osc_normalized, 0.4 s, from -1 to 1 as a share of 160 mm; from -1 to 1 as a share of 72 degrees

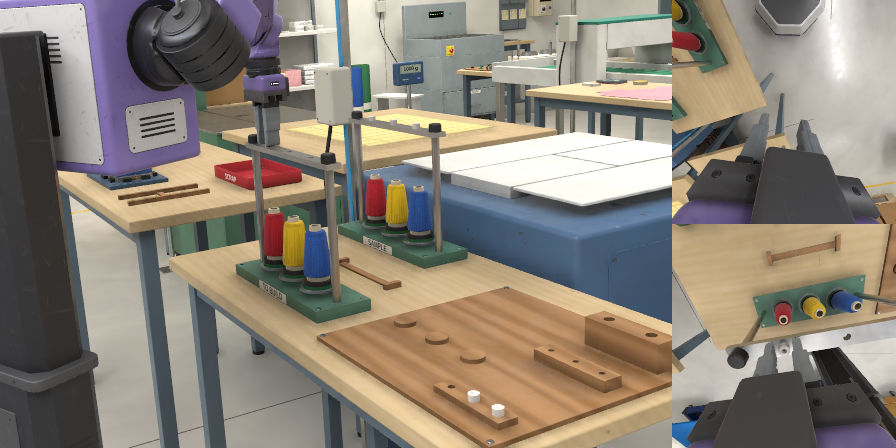R 496 24 280, 0 -1 -100, -42 -91 1, 25. L 360 330 361, 0 0 -100, -58 81 0, 41. Base. Camera -784 -1088 534, 77 58 -25, 59 -81 -6

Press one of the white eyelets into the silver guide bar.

[0.001, 0.001, 0.070, 0.000, 0.000, 0.000, 0.47, 0.000, 0.000, 0.000, 0.000, 0.000, 0.000, 0.13, 0.000, 0.000, 0.000]
